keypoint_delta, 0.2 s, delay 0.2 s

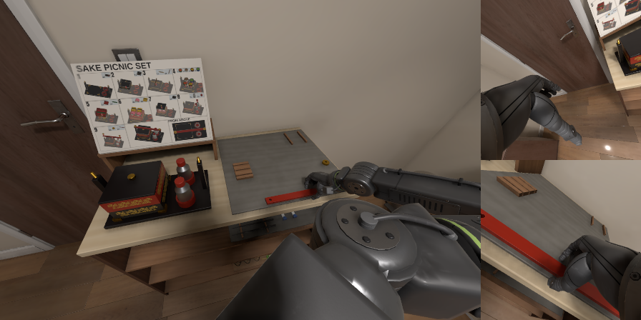R 258 489 358, -14 99 -3, -22 0 98, 24, tips 13 14 104, 12 65 105, 6 37 62, -9 34 56, -18 33 50. L -507 165 -35, 0 100 0, 67 0 -74, 81, tips 13 10 103, 18 -89 104, 3 -90 105, -11 -90 102, -24 -88 86. Base. Head -42 43. Camera 1328, 0 68 74, 100 0 0

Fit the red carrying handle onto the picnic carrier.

R500501500498499507501499494t500505500i500496500m500500500r500500500l500500500 L500500500500500499500500499 B500500500 E501500
